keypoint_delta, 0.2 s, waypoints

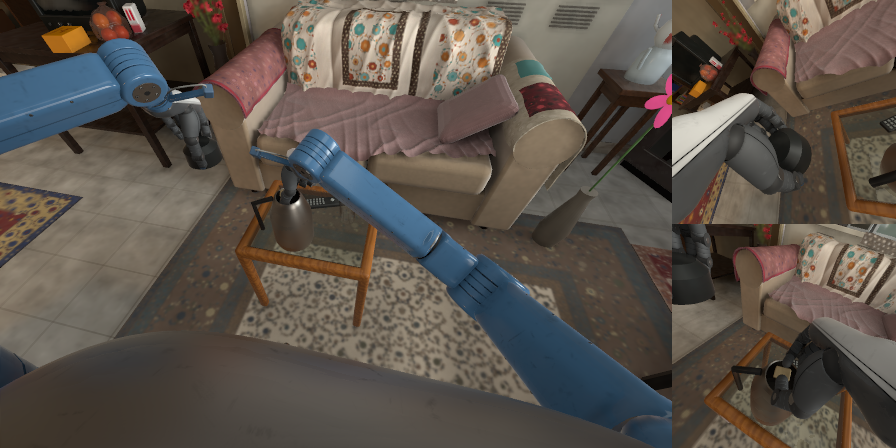R -145 549 582, -37 93 2, 5 0 100, 8, tips 25 45 154, 25 85 157, 9 64 89, -14 60 80, -31 59 73. L -365 444 641, 0 100 0, 22 0 -98, 83, tips 22 -13 177, 30 -117 178, 6 -118 178, -18 -112 172, -39 -127 155. Camera 764, 0 76 65, 100 0 0

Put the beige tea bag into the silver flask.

R500500500499499495500499506t500495500i500505500m500499503r500499503l501499503 L500500501498500514505499486t502465495i499519498m501512498r500500500l500500500
